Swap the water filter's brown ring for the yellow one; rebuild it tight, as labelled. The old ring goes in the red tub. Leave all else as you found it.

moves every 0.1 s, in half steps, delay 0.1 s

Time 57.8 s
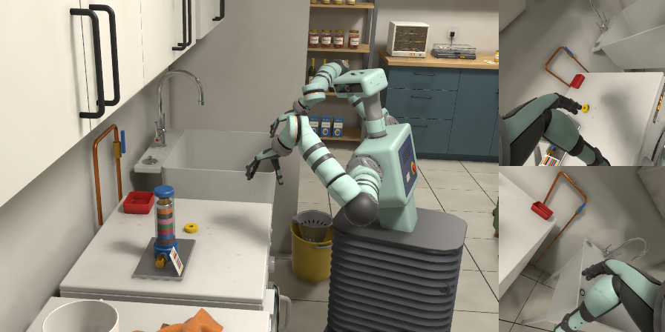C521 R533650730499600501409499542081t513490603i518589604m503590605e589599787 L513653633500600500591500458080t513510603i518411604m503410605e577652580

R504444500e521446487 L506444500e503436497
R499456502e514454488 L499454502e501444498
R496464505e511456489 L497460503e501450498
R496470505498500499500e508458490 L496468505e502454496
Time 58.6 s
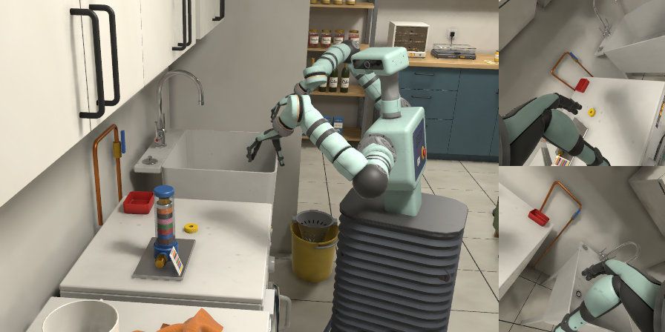C521 R533637730500600500409500542081t513490603i518589604m503590605e595580783 L513640633500600500591500458080t513510603i518411604m503410605e580632578

hold
hold
hold
Ri501500500
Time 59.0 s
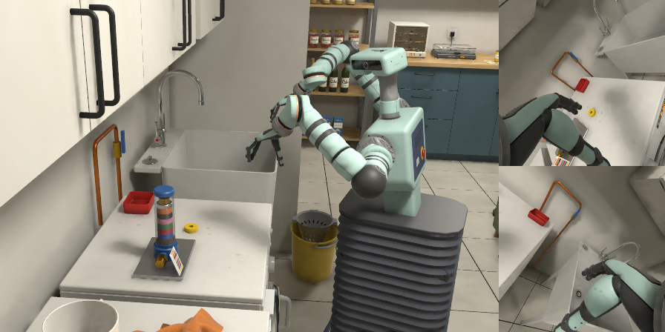C521 R533637730500600500409500542081t513490603i518589604m503590605e595580783 L513640633500600500591500458080t513510603i518411604m503410605e580632578

Rm501500500
Ri502500500m502500500
hold
hold
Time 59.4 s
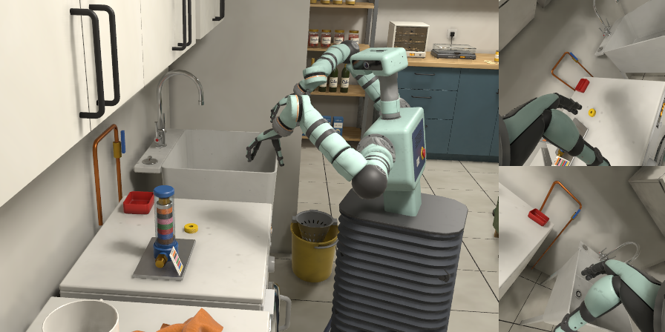C521 R533637730500600500409500542081t513490603i520589604m505590605e595580783 L513640633500600500591500458080t513510603i518411604m503410605e580632578

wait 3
Lm500501500
Li498500500m500513500
Li497500500m500540488
Li496500500m501546471
Li497500500m502535461
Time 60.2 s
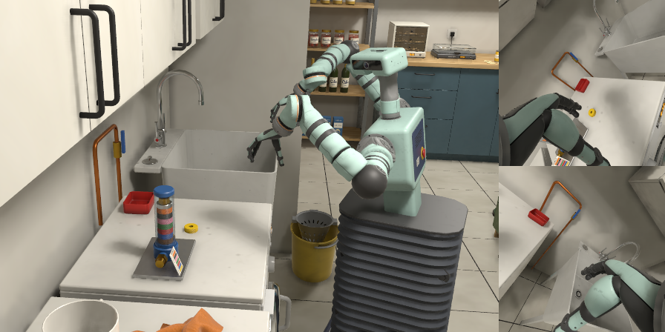C521 R533637730500600500409500542081t513490603i520589604m505590605e595580783 L513640633500600500591500458078t513510603i516411604m503428604e580632578

Lm502515469
Li499500500
hold
hold
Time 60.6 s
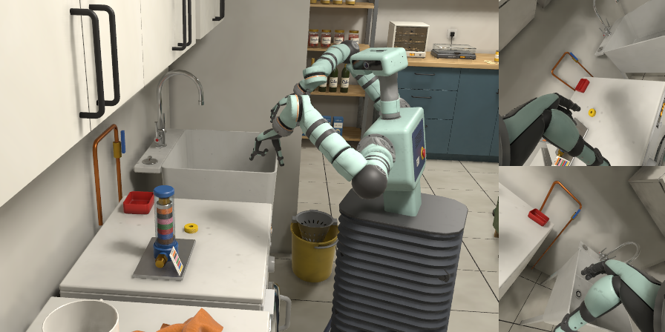C521 R533637730500600500409500542081t513490603i520589604m505590605e595580783 L513639633500600500591500458061t513510603i513411604m505463563e580632578

hold
R503500499496502500500
R500504494487506499500e496504500
R498508488479510498500e496504500
R496510483471514497500e493508506
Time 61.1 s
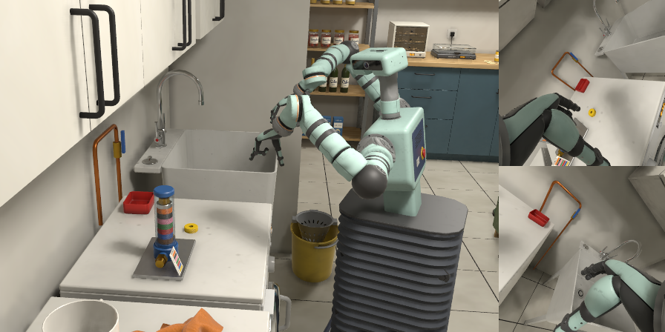C521 R533638729501600494411503545081t513490603i520589604m505590605e595581783 L513639633500600500591500458061t513510603i513411604m505463563e580632578

R496512479461520494500e492510508
R494514474454526491500e492512510
R490514468444532489500e488516512
R487510464436538486500e489518515
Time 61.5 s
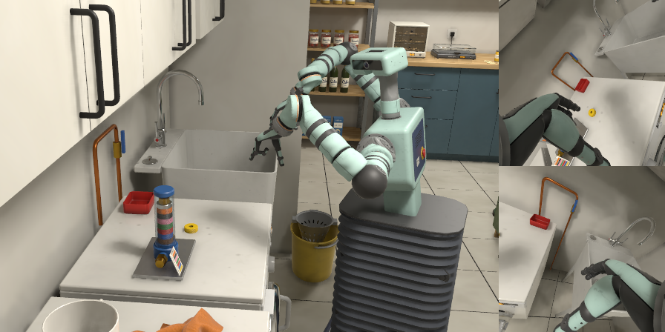C521 R531641722502593463420524555081t513490603i520589604m505590605e593583785 L513639633500600500591500458061t513510603i513411604m505463563e580632578

R481502464429548483500e489520517
R474494463420556479500e488522519
R466486468411564474500e490522520
R453476478405572467500e489526521
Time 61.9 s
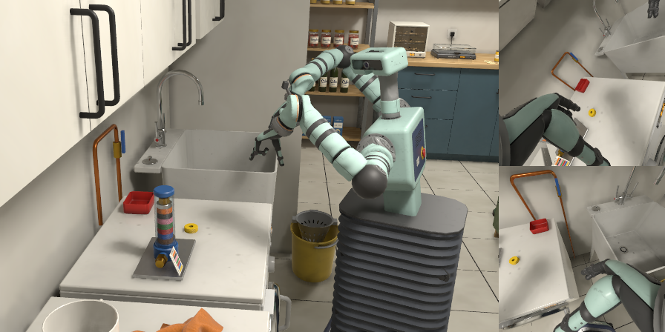C521 R525641712489559420449566555081t513490603i520589604m505590605e591587789 L513639633500600500591500458061t513510603i513411604m505463563e580632578

R440468492400580460500e488530523
R428464511393586455500e488530523
R417464537388592451500e489532526
R409466566383594449500e489534526
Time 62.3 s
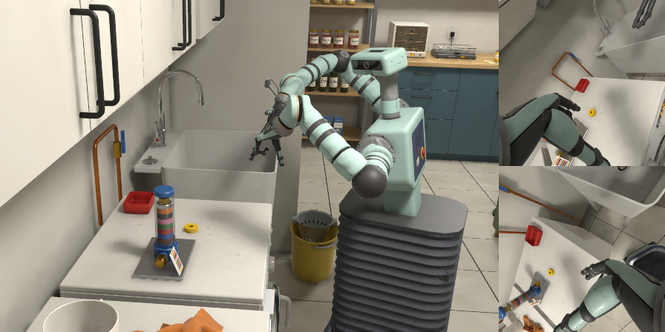C521 R511634711450507414493599512081t513490603i520589604m505590605e589592793 L513639633500600500591500458061t513510603i513411604m505463563e580632578

R407478593376596448500
R405492623370600448500
R415508644366600452500e493536523
R429494627361592459500e487526505
